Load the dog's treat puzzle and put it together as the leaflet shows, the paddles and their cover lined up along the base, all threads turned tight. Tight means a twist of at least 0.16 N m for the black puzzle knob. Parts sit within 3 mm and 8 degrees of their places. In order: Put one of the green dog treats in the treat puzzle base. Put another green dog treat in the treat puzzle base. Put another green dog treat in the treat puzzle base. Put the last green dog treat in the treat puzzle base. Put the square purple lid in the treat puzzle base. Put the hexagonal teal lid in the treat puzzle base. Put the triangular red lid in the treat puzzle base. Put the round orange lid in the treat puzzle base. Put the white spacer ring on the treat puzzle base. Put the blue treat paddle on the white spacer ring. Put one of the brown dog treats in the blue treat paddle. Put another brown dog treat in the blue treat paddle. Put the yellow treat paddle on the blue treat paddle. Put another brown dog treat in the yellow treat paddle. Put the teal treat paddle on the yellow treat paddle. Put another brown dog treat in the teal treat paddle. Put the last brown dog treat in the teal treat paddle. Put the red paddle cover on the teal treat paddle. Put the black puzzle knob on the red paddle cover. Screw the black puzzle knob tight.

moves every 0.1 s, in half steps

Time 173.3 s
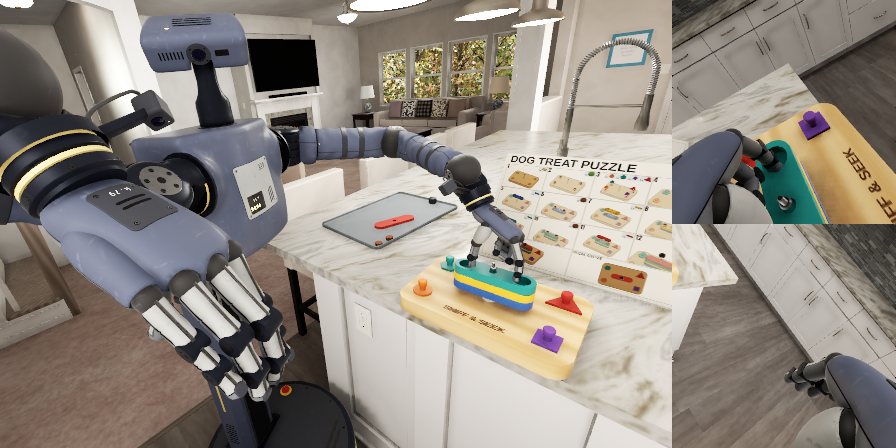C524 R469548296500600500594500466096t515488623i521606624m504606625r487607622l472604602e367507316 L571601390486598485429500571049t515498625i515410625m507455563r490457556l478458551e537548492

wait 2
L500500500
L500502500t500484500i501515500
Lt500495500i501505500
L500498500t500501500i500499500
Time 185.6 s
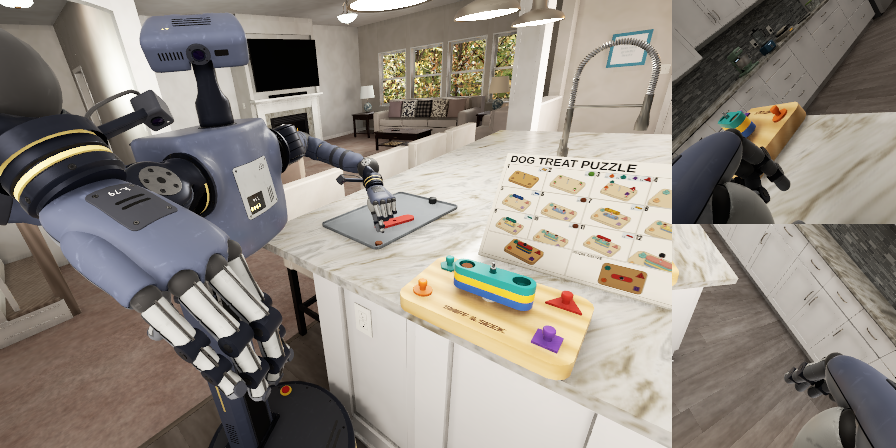C524 R468548296500600500594500466096t515488623i521606624m504606625r487607622l472604602e367507316 L521609471506594466484535592017t515476625i515430625m506456574r490460566l479461559e458554559

L500526500e516480503
L498536500e522480501
L500536500e526484500
L500530500e520486501
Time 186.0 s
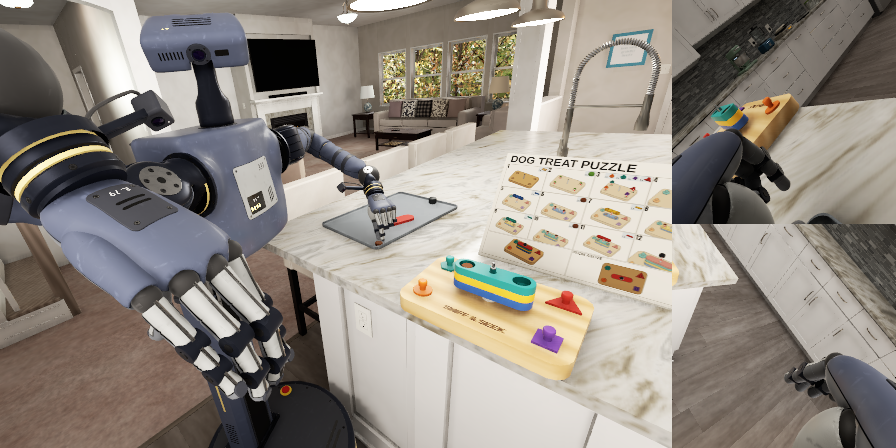C524 R469548296500600500594500466096t515488623i521606624m504606625r487607622l472604602e367507316 L521616471505594466484534593017t515476625i515430625m506456574r490460566l479461559e463550559

L498520502e510492501
L495510510e496494502
L493504520e482496503
L492502526t500502500
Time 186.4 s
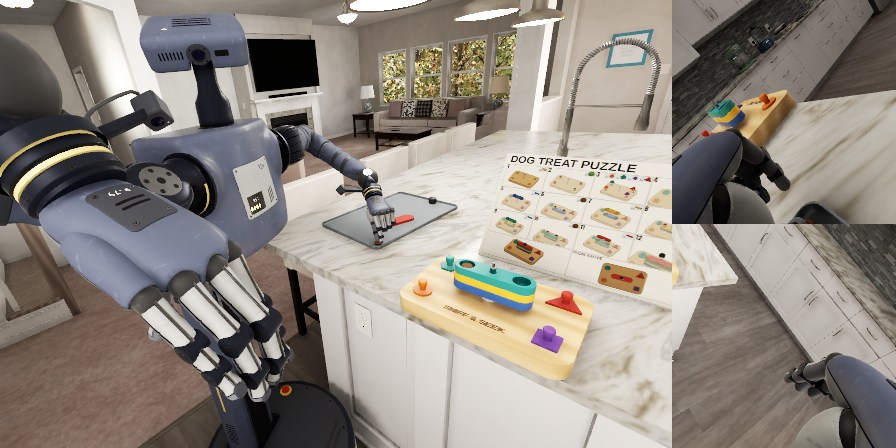C524 R468548296500600500594500466096t515488623i521606624m504606625r487607622l472604602e367507316 L520618474506594466484534593014t515473624i515430625m506456574r490460566l479461559e462548559

L492500526t500503500
L492500526t500504500
L494500524t500504500
L497492514502500500500
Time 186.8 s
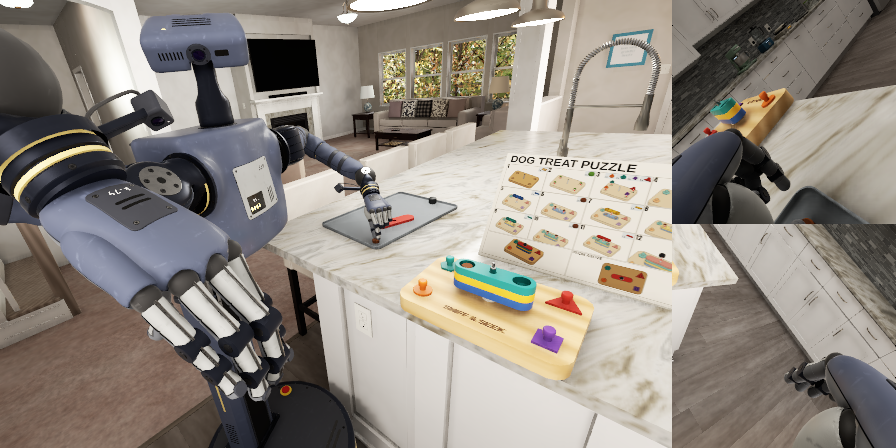C524 R469548296500600500594500466096t515488623i521606624m504606625r487607622l472604602e367507316 L519618479506594466484534593017t515476624i515430625m506456574r490460566l479461559e457549559

L498486506506500500500
L500484504512500503500t500500501
L500486504520500503500t500499500
L500486506526500504500
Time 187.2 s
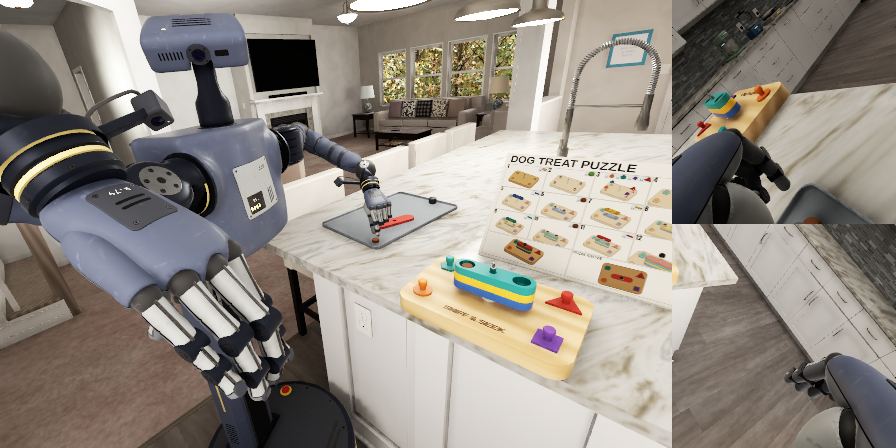C524 R469548296500600500594500466096t515488623i521606624m504606625r487607622l472604602e367507316 L519615481504597477484523596018t515477625i515430625m506456574r490460566l479461559e457546559

L497486508528500506500
L499486508528500506500
L499488508524500504500
L500492506518500503500
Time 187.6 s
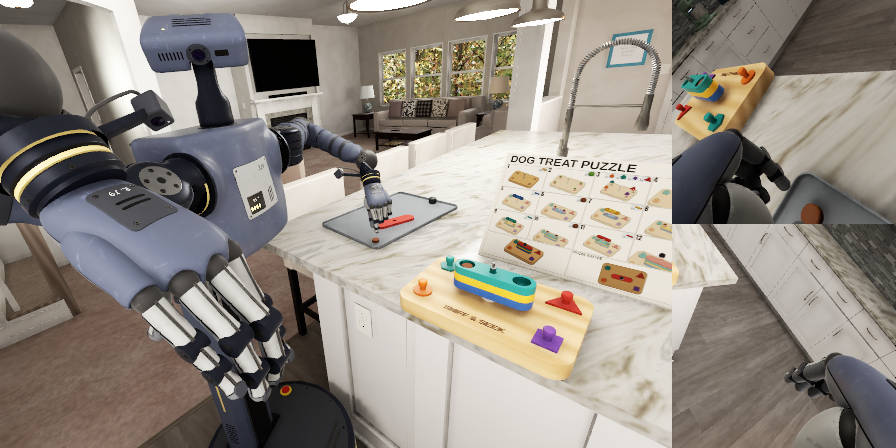C524 R469548296500600500594500466096t515488623i521606624m504606625r487607622l472604602e367507316 L518612483501600496483505598017t515476624i515430625m506456574r490460566l479461559e460541560

L500494504512500503500
L500496502508500501500
hold
L500500500500500500500
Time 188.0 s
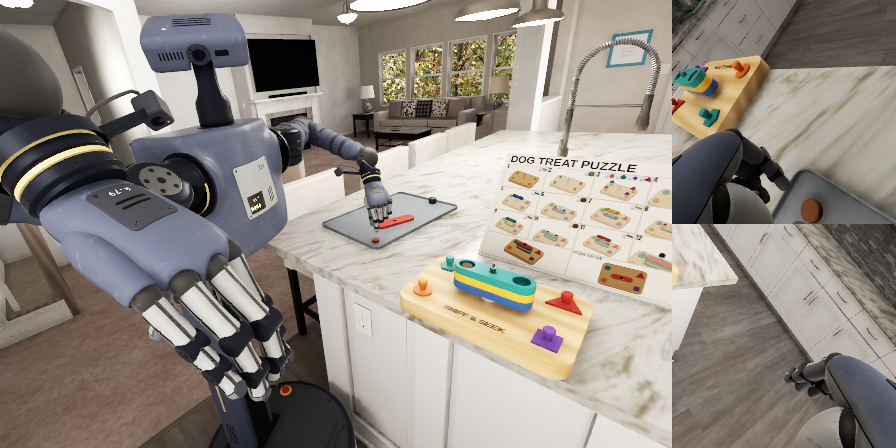C524 R469548296500600500594500466096t515488623i521606624m504606625r487607622l472604602e367507316 L518611484500600500483500598017t515476624i515430625m506456574r490460566l479461559e462541559

hold
hold
L500514498
L500528496
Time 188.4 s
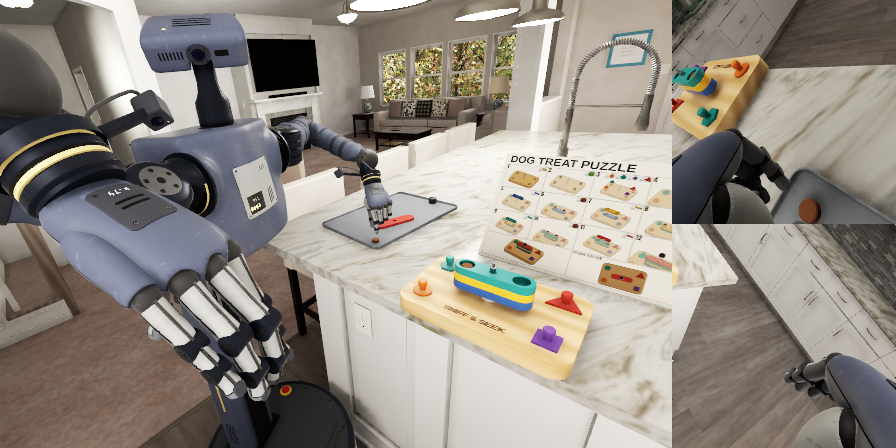C524 R468548296500600500594500466096t515488623i521606624m504606625r487607622l472604602e367507316 L518614483500600500483500598017t515476624i515430625m506456574r490460566l479461559e462540559

L500536496
L502538496
L500534498
L500526500t500496500i500504500
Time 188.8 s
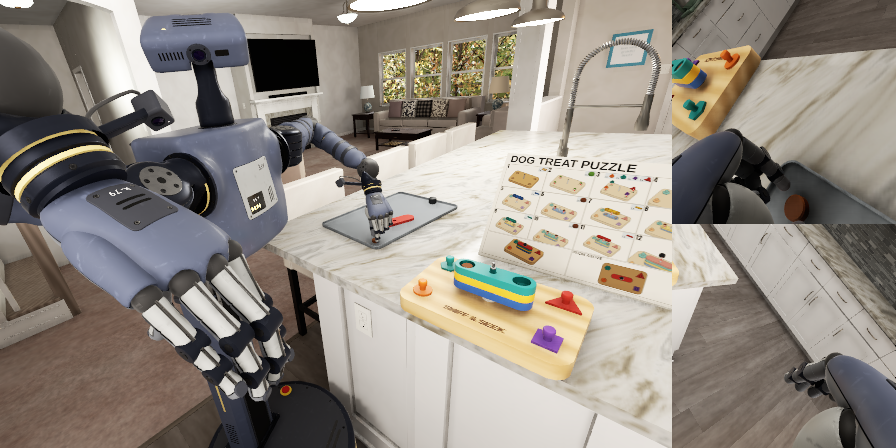C524 R469548296500600500594500466096t515488623i521606624m504606625r487607622l472604602e367507316 L518621483500600500483500598017t515476624i515430625m506456574r490460566l479461559e467540559

L500514500t500493500i500507500
L500506500t500497499i500503499m500500499r500500499l500500499
Lt500499500i500502500m499500500r500500501l500500501
Lt500499500i500503500
Lt500497500i500504500m500500498r500499499l500500499
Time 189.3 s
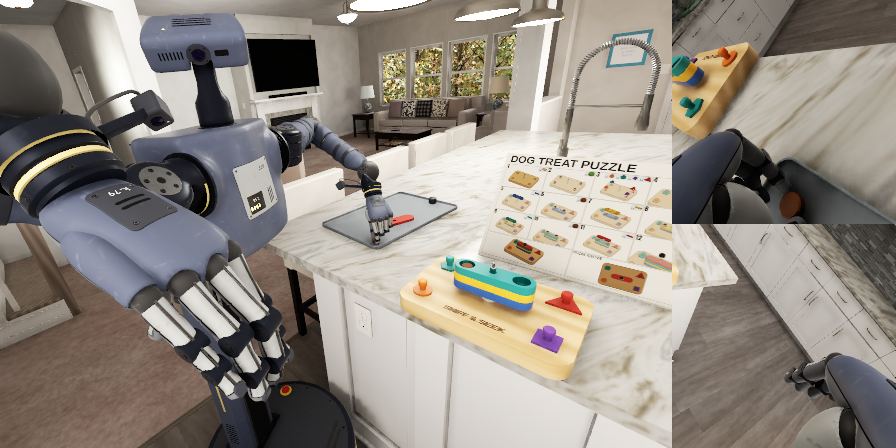C524 R469548296500600500594500466096t515488623i521606624m504606625r487607622l472604602e367507316 L518622483500600500483500598011t515472624i515435626m506456574r490460566l479461560e468540559

Lm500500497r500500497l500500497
L500498500t500496499i500504499
L500488498m500500497r500500497
L505476492500498500500l500499499
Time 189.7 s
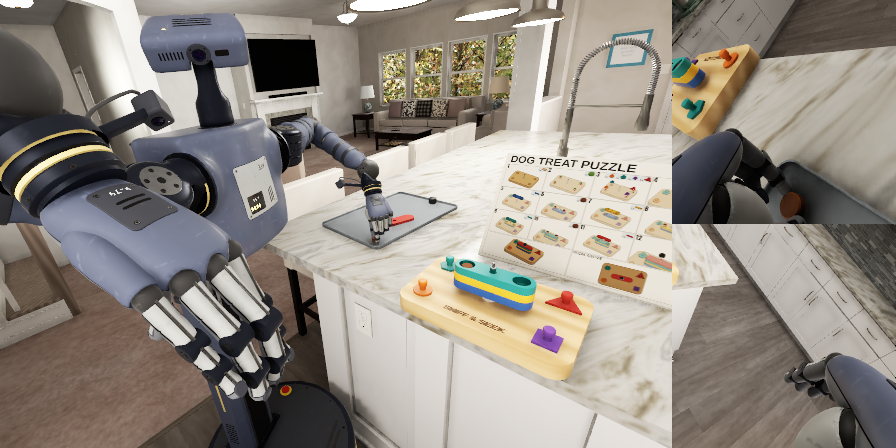C524 R469548296500600500594500466096t515488623i521606624m504606625r487607622l472604602e367507316 L518621482500600500483500598010t515471624i515436625m506456570r490460563l478461557e467540559

L516464477500492500500
L525456460500486500500
L538452438500480500500
L549450423500474500500
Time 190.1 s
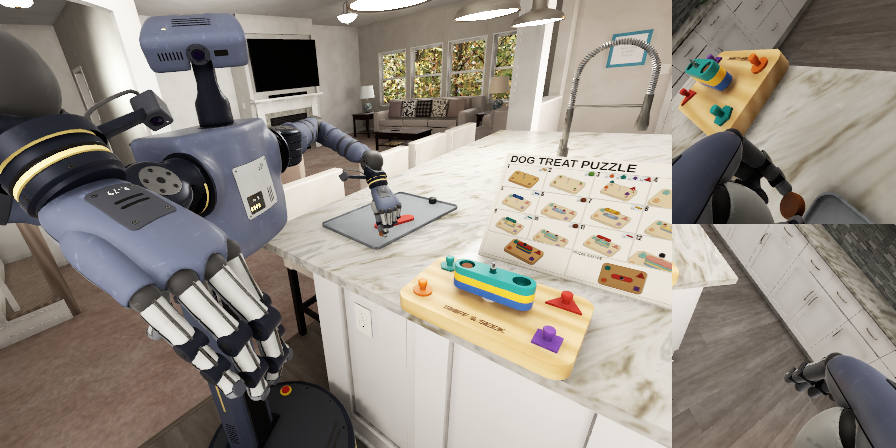C524 R468548296500600500594500466096t515488623i521606624m504606625r487607622l472604602e367507316 L525611472500600500471500596010t515471624i515436625m506456570r490460562l478460556e473541558

L552450413500470500500
L554452411500468500500
L554454411498468500500
L556456412498468500500e606496445
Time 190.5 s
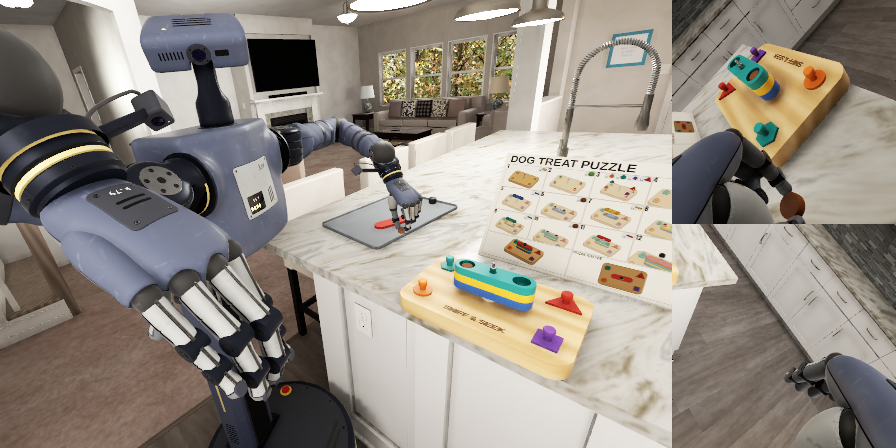C524 R469548296500600500594500466096t515488623i521606624m504606625r487607622l472604602e367507316 L537601453500600500450500586010t515471624i515436625m506456570r490460562l478460556e494543550

L556458410500468500500e609490431
L556462408500468500500e601484423
L556464408500468500500
L556466408500468498500
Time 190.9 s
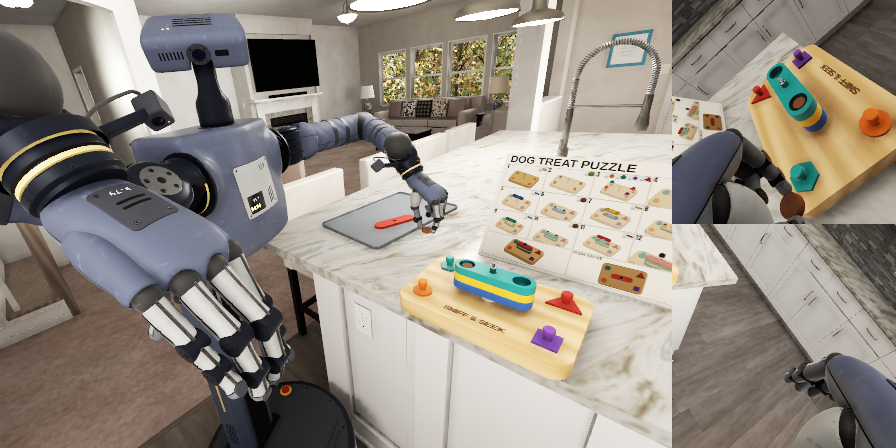C524 R469548296500600500594500466096t515488623i521606624m504606625r487607622l472604602e367507316 L549593433499600500431499572010t515471624i515436625m506456570r490460562l478460556e517540533

L556468408500466498500
L556470408498466500500
L556474406498468500500e558482388
L558478406500468498500e548480385
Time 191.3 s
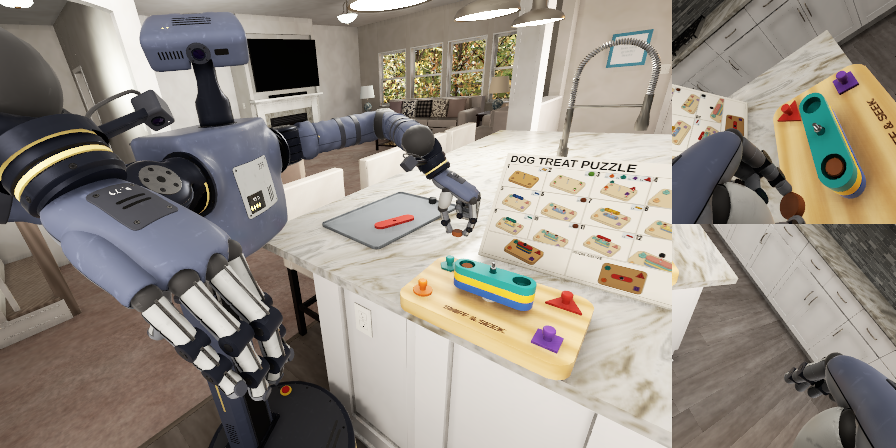C524 R469548296500600500594500466096t515488623i521606624m504606625r487607622l472604602e367507316 L561586412499600500415500553010t515471624i515436625m506456570r490460562l478460556e532537510

L558484406500466498500e538484380
L558490406500466498500e528490378
L558498406500468498500
L556512412500468500500
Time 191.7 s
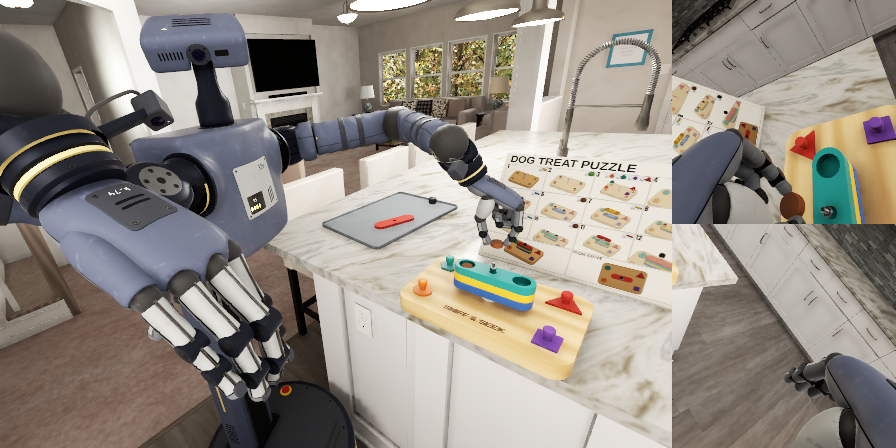C524 R469548296500600500594500466096t515488623i521606624m504606625r487607622l472604602e367507316 L574585391500600500405500530010t515471624i515436625m506456570r490460562l478460556e538534483

L547530427500474500500
L534542446500482498500
L520544471500488498500
L509536491
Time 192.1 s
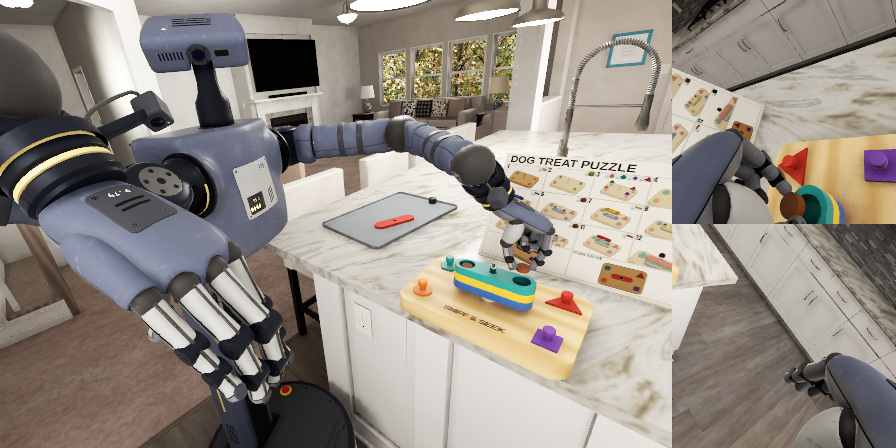C524 R469548295500600500594500466096t515488623i521606624m504606625r487607622l472604602e367507316 L580593381500600500402500518010t515471624i515436625m506456570r490460562l478460556e538539465

L504520500
hold
L500500502
hold
L500502502
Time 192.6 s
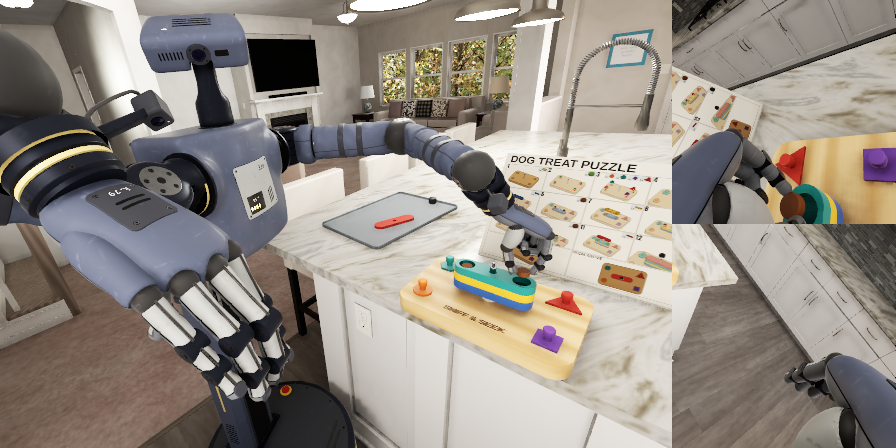C524 R469548296500600500594500466096t515488623i521606624m504606625r487607622l472604602e367507316 L580594381500600500402500518010t515471624i515436625m506456570r490460562l478460556e538540465

L500512502
L500520500t500498500
L500516500t500499500i500501500e502504498
L500508500t500501500i500499500e500496500
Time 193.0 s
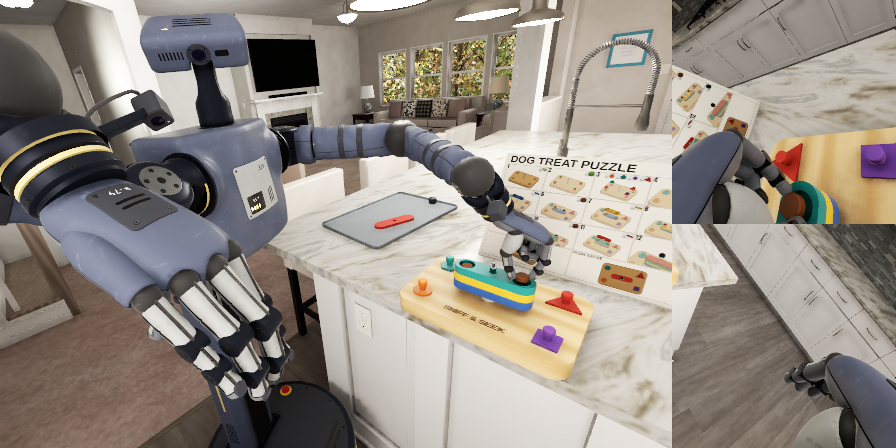C524 R469548296500600500594500466096t515488623i521606624m504606625r487607622l472604602e367507316 L580597381500600500402500518011t515472624i515436625m506456570r490460562l478460556e538542464

Lt500502500i500497500
Lt500503500i500496500
Lt500504500i500496500
Lt500502500i500496500m500500502r500500502l500500501
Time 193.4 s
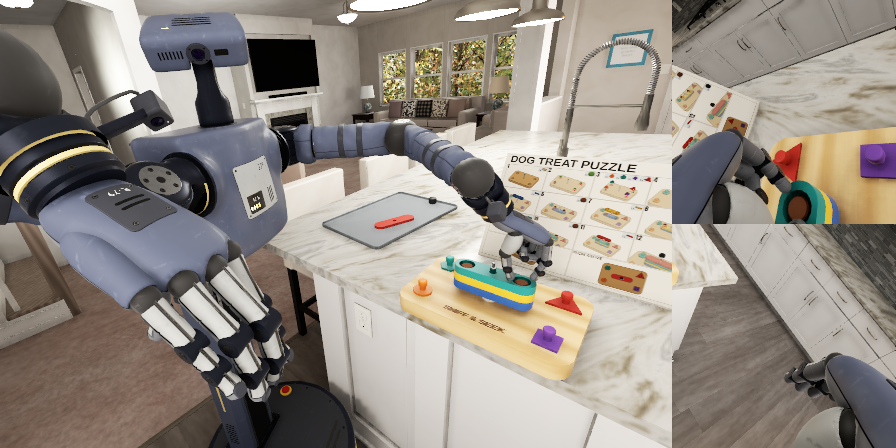C524 R469548296500600500594500466096t515488623i521606624m504606625r487607622l472604602e367507316 L580598381500600500402500518015t515475624i515432626m506456569r490460562l478460556e538541464

L500498500i500498500l500500502
L498484504m500500502
L495470512500502500500t500504500i500497500m500500502r500500502
L490464535500508500500t500511500i500490500m500500502l500500501
